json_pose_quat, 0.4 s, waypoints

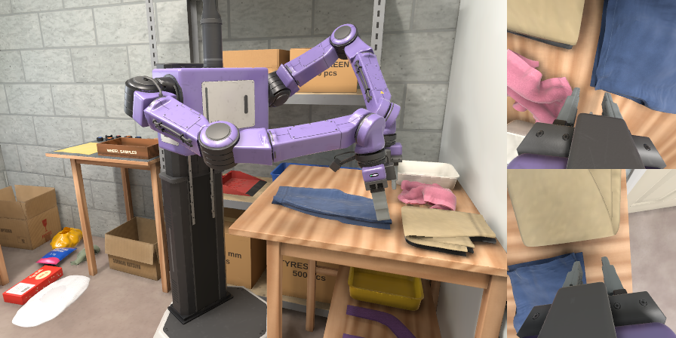R 596 96 58, 22 14 -97, 52 -85 0, 38. L 498 284 58, 8 4 -100, -85 -52 -9, 44. Base. Camera 975 -654 393, -72 64 -28, 66 75 -1
{"right": {"position": [0.596, 0.096, 0.058], "rotation": [0.036, -0.954, -0.267, -0.127], "gripper": 0.038}, "left": {"position": [0.498, 0.284, 0.058], "rotation": [0.037, -0.871, 0.489, -0.023], "gripper": 0.044}, "base": [0.000, 0.000, 0.000]}

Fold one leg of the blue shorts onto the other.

{"right": {"position": [0.598, 0.079, 0.079], "rotation": [0.036, -0.955, -0.268, -0.125]}, "left": {"position": [0.493, 0.288, 0.081], "rotation": [0.038, -0.871, 0.489, -0.023]}}
